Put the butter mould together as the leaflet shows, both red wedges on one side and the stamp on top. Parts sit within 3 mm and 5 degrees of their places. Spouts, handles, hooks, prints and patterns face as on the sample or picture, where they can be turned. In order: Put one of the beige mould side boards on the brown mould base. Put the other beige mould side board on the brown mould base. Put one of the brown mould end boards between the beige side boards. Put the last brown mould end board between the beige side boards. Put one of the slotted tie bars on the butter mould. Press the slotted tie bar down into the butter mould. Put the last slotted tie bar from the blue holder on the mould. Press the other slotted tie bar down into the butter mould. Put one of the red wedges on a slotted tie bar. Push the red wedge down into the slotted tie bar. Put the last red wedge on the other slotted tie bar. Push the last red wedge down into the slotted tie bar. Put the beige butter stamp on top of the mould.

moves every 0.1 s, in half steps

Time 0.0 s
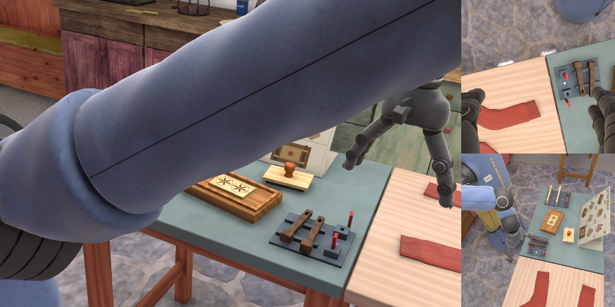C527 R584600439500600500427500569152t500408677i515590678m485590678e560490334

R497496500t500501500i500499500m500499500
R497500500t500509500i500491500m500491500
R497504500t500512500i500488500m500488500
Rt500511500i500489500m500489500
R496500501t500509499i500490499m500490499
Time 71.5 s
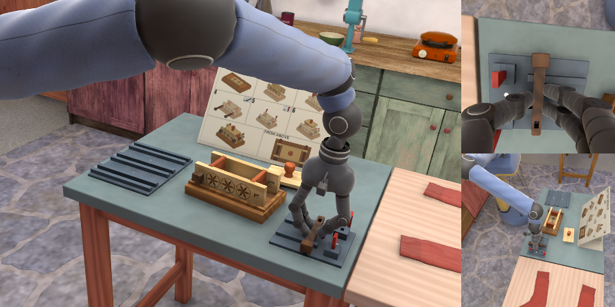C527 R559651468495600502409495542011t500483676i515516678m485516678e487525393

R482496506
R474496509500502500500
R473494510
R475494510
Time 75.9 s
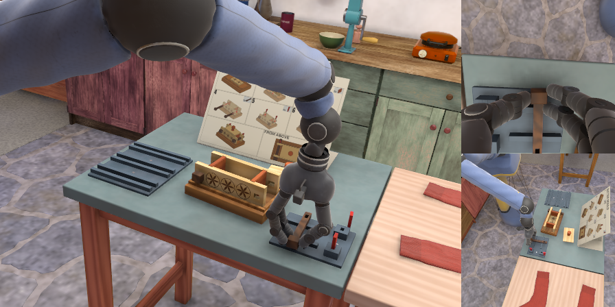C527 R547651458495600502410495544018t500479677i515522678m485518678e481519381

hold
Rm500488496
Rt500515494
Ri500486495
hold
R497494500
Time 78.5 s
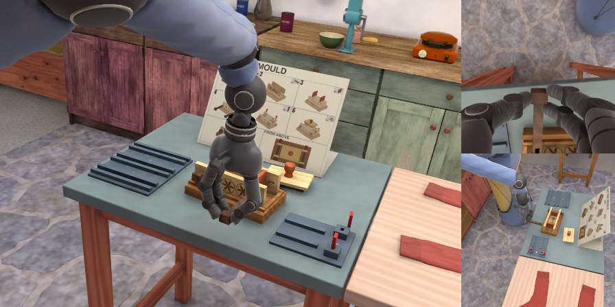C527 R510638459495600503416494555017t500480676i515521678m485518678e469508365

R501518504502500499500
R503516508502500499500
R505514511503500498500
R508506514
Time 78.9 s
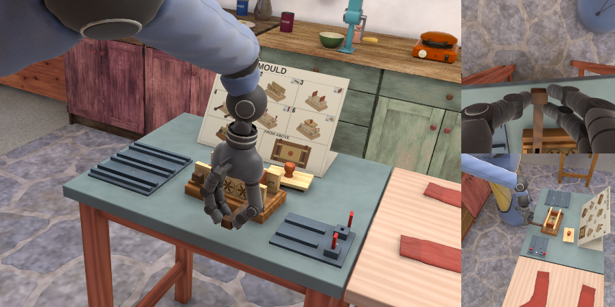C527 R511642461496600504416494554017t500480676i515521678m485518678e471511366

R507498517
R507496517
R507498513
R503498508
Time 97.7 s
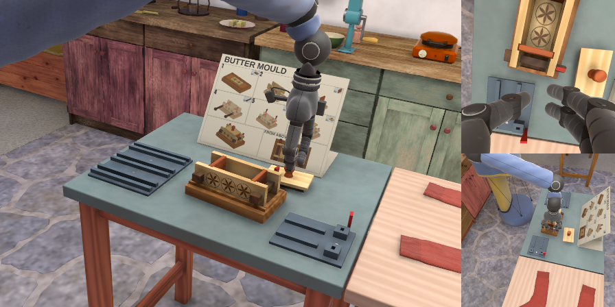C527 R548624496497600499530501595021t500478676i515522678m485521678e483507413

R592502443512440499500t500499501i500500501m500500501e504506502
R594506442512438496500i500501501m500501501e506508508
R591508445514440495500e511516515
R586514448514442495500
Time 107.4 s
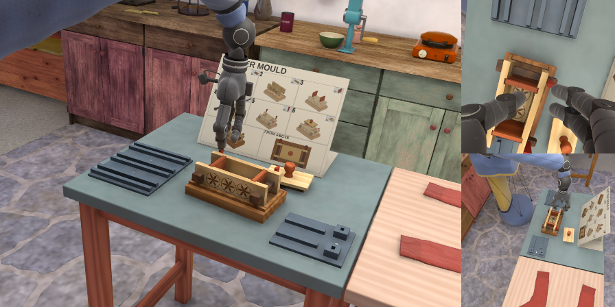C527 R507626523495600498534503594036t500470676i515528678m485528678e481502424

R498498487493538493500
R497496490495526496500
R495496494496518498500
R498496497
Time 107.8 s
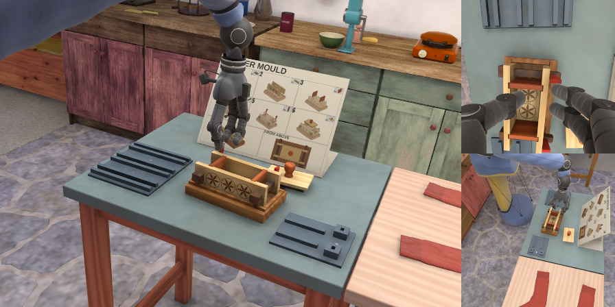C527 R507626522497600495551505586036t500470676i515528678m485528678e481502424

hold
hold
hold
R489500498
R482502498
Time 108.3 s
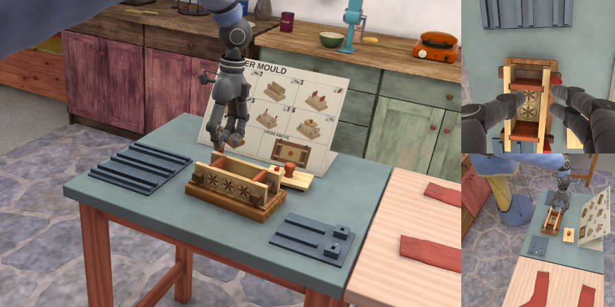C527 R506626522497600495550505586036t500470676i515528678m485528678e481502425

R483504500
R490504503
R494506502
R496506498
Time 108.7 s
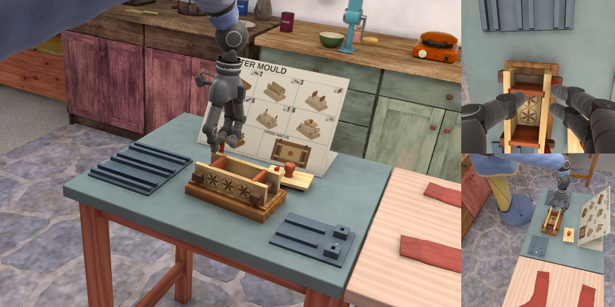C527 R504628522498600495550505586035t500470676i515528678m485528678e481503425

R496506498
R496508498
R498510497i500502501
R496510495
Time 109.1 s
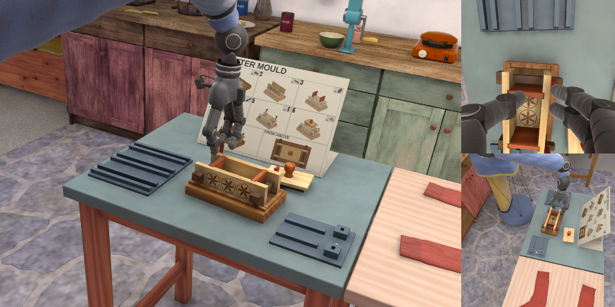C527 R504629522498600496550505586035t500470676i515527677m485528678e482504425

R496510495
R495510496i500503501
R496508498
R498504497i500503502
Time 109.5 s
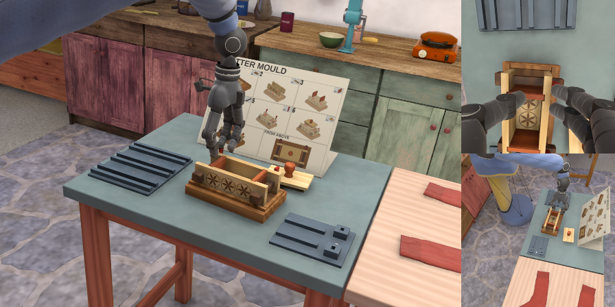C527 R504631522498600496550505586035t500470676i515528677m485528678e482505425

hold
hold
R497504500
hold
R499504498
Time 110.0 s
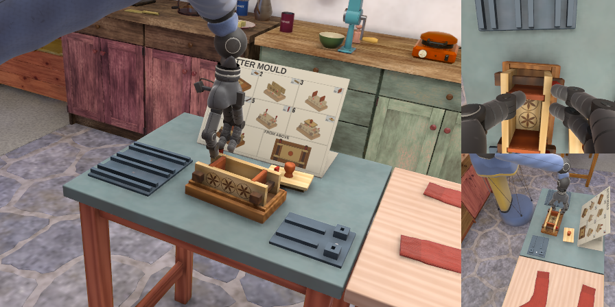C527 R504631522497600496550505586035t500470676i515528678m485528678e483505425

hold
hold
hold
R496498498t500499500i500505501m500501500
R496494498
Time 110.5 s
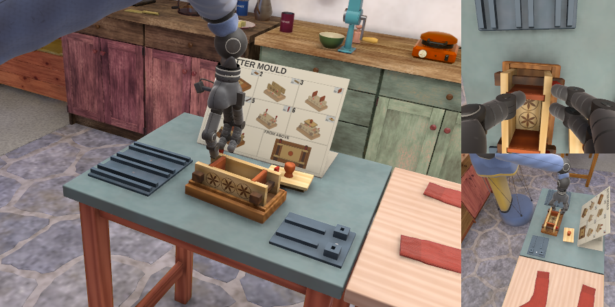C527 R504631522497600496550505586037t500470676i515529678m485529678e483505425

R499484498
R504474499
R524464502502498499500i500499499
R549464507502496499500i500497499
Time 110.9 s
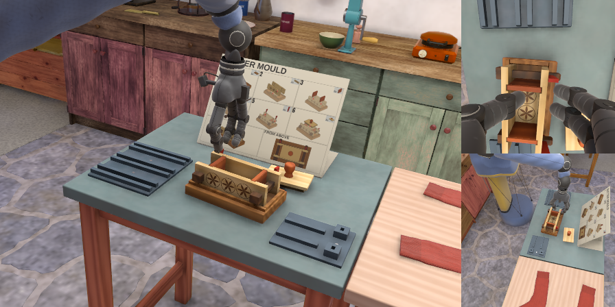C527 R508626522498600496550504587038t500469676i515532679m485529678e482503425

R575476512502494499500e495490534
R593492517503492498500e498500546
R602506518503492498500
R603512517503492498500
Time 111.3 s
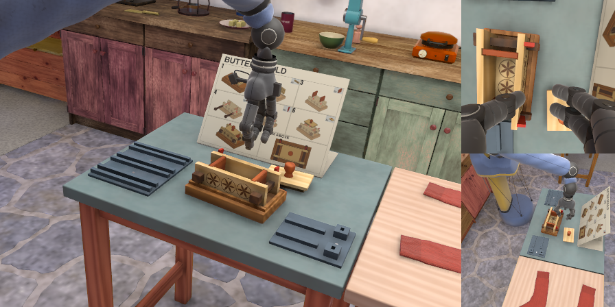C527 R528626526498600498545503589038t500469676i515530678m485529678e481502433

R598516516502492496500
R592518515504492495500
R577520511504492495500
R559524507505494496500
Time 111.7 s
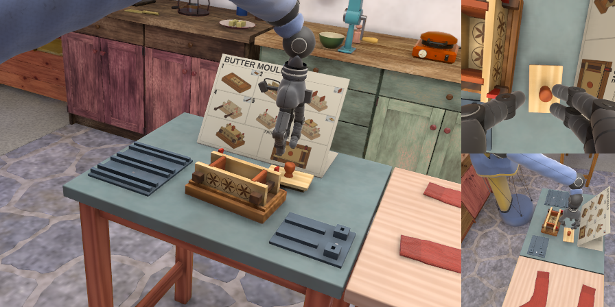C527 R547631529499600499539501592038t500469676i515530678m485529678e482506443

R535522504503496498500
R516518501
R503508500500498497500
hold
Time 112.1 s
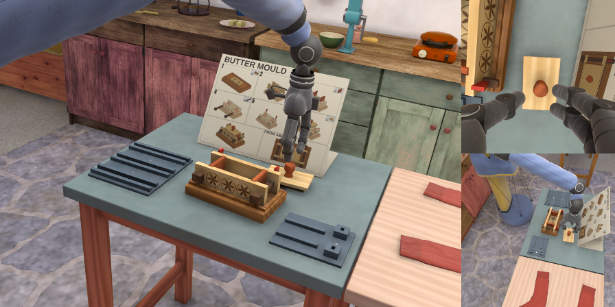C527 R550634530500600500538500593038t500469676i515530678m485529678e483510446

hold
R497506500
R497518500
R497532500
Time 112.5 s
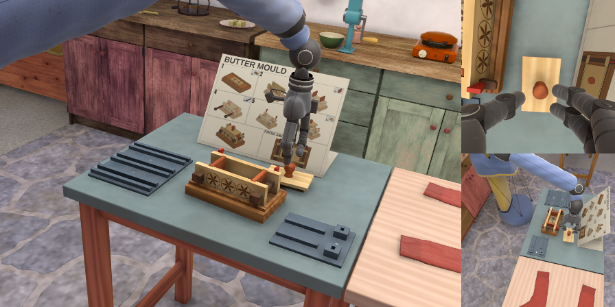C527 R550637530500600500538500593038t500469676i515530678m485529678e484511446

R500540500
R500538500
R499532498
R496520498
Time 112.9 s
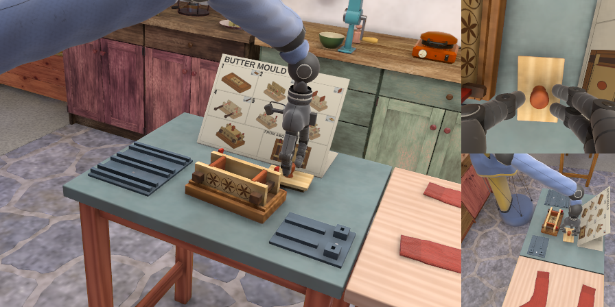C527 R551645531500600500538500593038t500469676i515530678m485529678e486515448

R495512496
R496504498
hold
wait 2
Rt500504500i500495500m500495500
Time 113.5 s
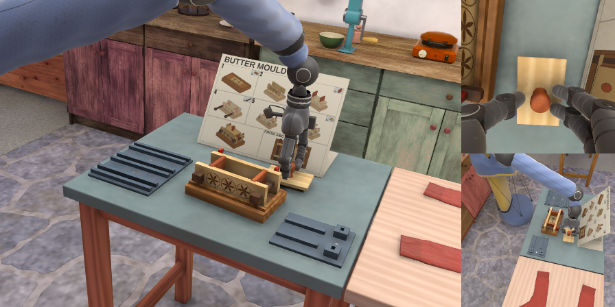C527 R551647530500600500538500593038t500469676i515530678m485529678e486516447

hold
Rt500504500i500495500m500495500
Rt500504500i500495500m500495500
Rt500504500i500495500m500495500
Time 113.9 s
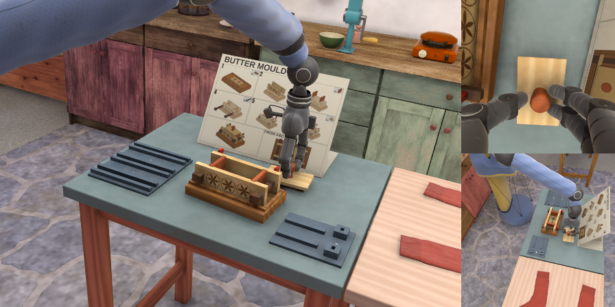C527 R551647530500600500538500593029t500473676i515525678m485524678e486516447

Rt500504500i500495500m500495500
Rt500504500i500495500m500495500
Rt500499500i500495500m500499500
Rt500505498i500496498m500496498
Rt500511496i500493497m500492497
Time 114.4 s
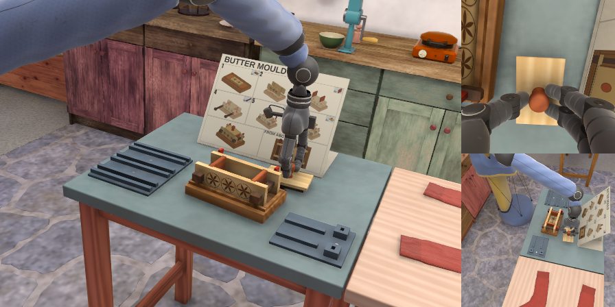C527 R551647530500600500538500593021t500476677i515519679m485520678e486516447

Rt500514495i500492496m500491496
hold
Rt500513496i500491497m500490497
hold
Rt500513495i500490497
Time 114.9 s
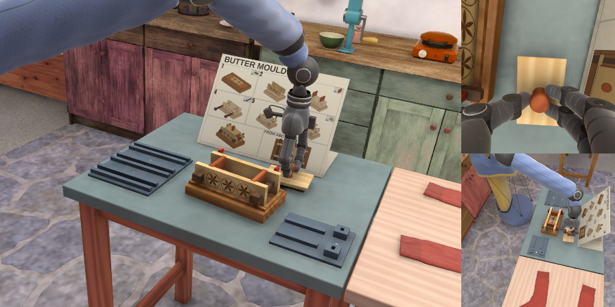C527 R551647530500600500538500593018t500479676i515519678m485519678e486516447

hold
Rt500513495i500489496m500489496
R497490500
R497478500t500514495
R495460496
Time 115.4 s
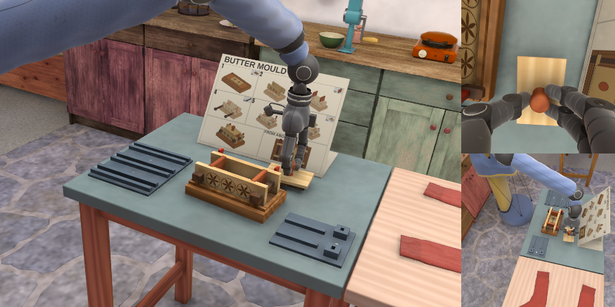C527 R551645530500600500538500593017t500479676i515519678m485519678e486515447

R491442494500502500500
R483424490500504500500
R470412482500506500500
R453414472500508500500e485460459
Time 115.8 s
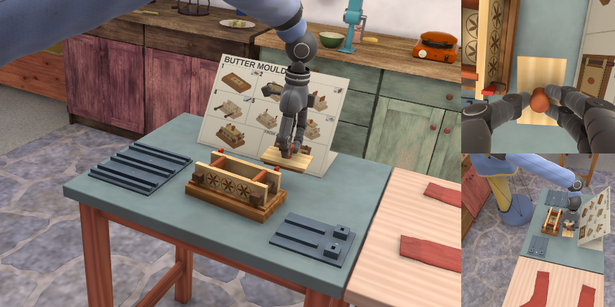C527 R546630528501600501541499591017t500479676i515519678m485519678e483508441

R438426461498508501500e486464446
R427444454498508501500e492476437
R419460450500508503500e495486427
R417474446500508503500e499498427
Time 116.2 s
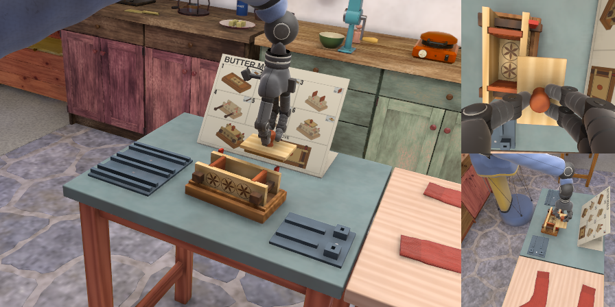C527 R531619518500600501546499589017t500479676i515519678m485519678e481501425

R415482448498508501500
R422492453497508502500
R436502462498506504500
R456510473498504501500
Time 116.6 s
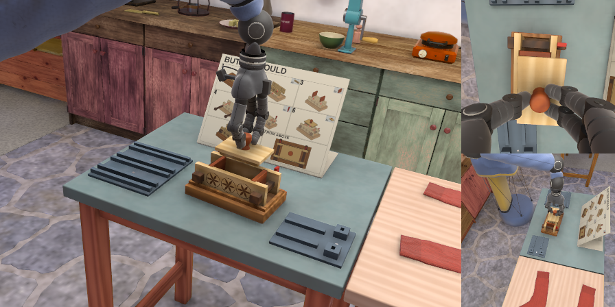C527 R517619509500600501550500586017t500479676i515519678m485519678e480503410

R474514484498502501500
R487512492
hold
hold
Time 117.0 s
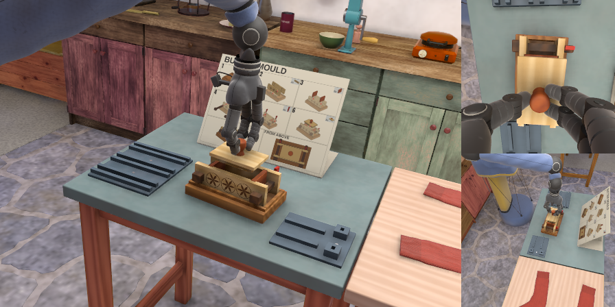C527 R515621508499600500551500586017t500479676i515519678m485519678e481505407

hold
hold
R497500500
R497506500500502500500
R496508498
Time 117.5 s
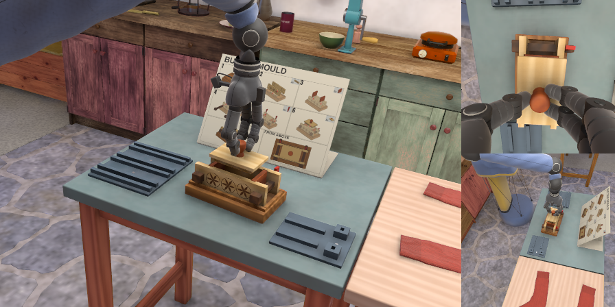C527 R515623508499600500552501586017t500479676i515519678m485519678e481505408

R496508498
R496508498
R497508500
R497506500
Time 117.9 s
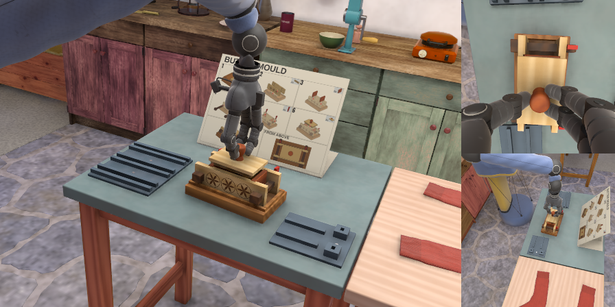C527 R515625508499600500552501586017t500479676i515519678m485519678e482507408

R497506500
R496506498
R496508498
R497508500
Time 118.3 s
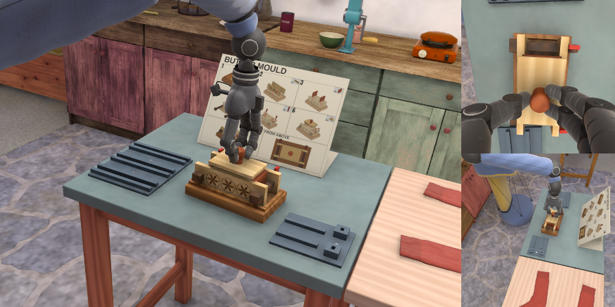C527 R515628508499600500552501586017t500479676i515519678m485519678e483508408

R499506498
R499504498
R496502498
hold
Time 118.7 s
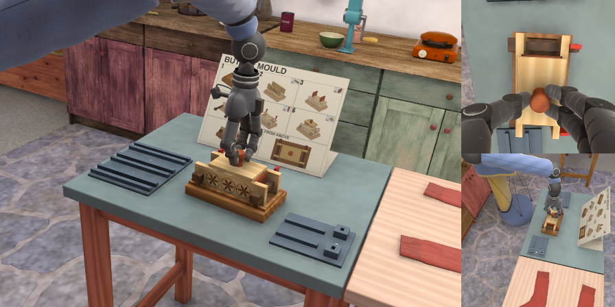C527 R515629508499600500552501586017t500479676i515519678m485519678e483509408

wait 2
Rt500509497i500493498m500493498
R499496498t500502499i500498499m500498499
Rt500499500i500501500m500501500
Rt500498500i500502500m500502500
Rt500497500i500504500m500504500
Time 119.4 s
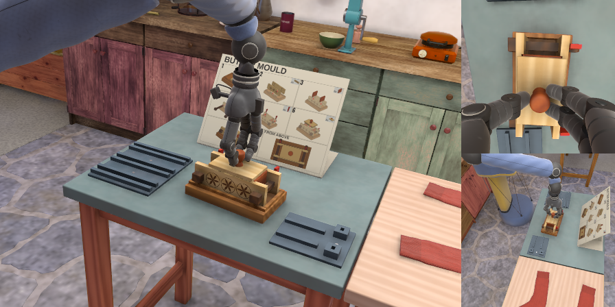C527 R515629508499600500552501586022t500477676i515521678m485521678e483509408

Rt500495500i500506500m500506500
Rt500492500i500509500m500509500
Rt500494500i500506500m500507500
Rm500504500
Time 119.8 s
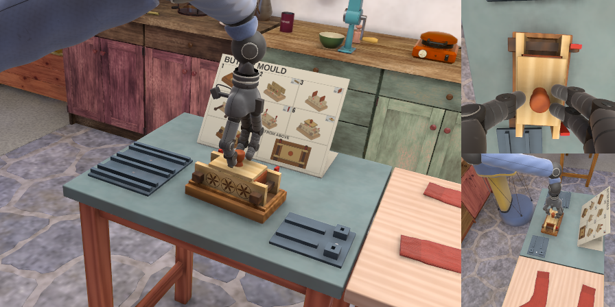C527 R515629508499600500552501586037t500469676i515529678m485529678e483509408

R497492500
R497482500
R497466500
R496446498
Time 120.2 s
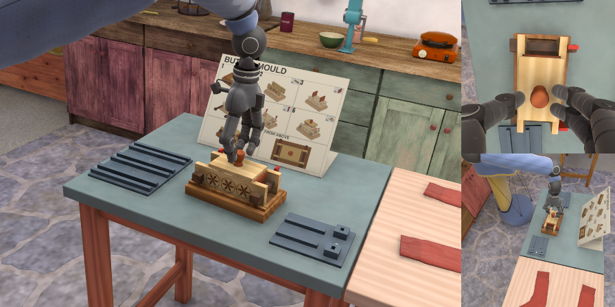C527 R515625508499600500552501586038t500469676i515529678m485529678e483507408

R497428500e473448510
R497416500e458422520
R497414500e460432516
R496424498
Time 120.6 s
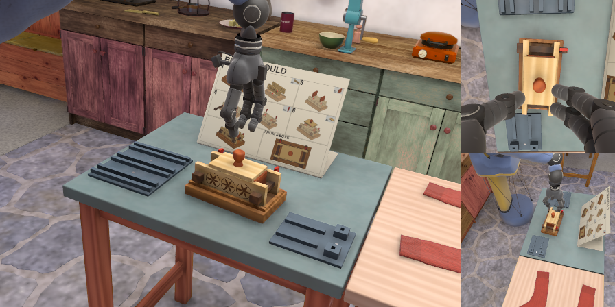C527 R515608508500600500551500586038t500469676i515529678m485529678e475494409

R498446497
R499462498
R499478498
hold
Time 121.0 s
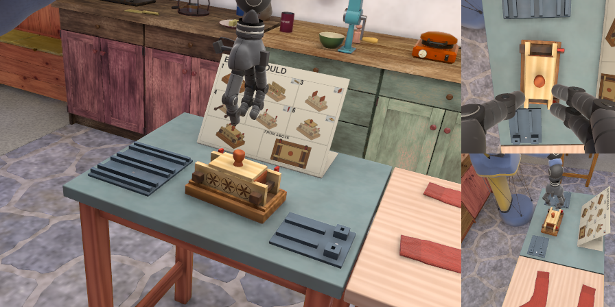C527 R515601508499600500552500586038t500469676i515529678m485529678e472490408

hold
hold
hold
R497496500
